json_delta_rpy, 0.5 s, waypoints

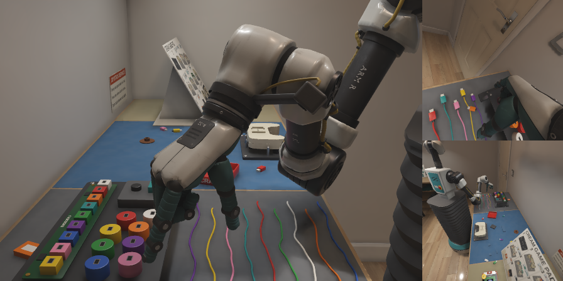R 445 -334 120, 0 0 -100, 93 -37 0, 71, tips 15 -12 123, 15 106 124, 6 43 75, -10 40 66, -21 39 60. Base. Camera 783 -99 372, -81 -50 -31, -53 85 0

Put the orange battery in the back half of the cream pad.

{"arm": {"position": {"x": 35.8, "y": -178.0, "z": -13.4}, "rotation": {"roll": -1.7, "pitch": 0.2, "yaw": 16.6}, "thumb": {"thumb_x": 0.0, "thumb_y": -0.1, "thumb_z": 0.0}, "index": {"index_x": -0.8, "index_y": -0.6, "index_z": 0.5}, "middle": {"middle_x": 0.0, "middle_y": 0.0, "middle_z": -0.1}, "ring": {"ring_x": 0.0, "ring_y": 0.0, "ring_z": -0.1}, "little": {"little_x": -0.3, "little_y": 0.0, "little_z": 0.0}}}
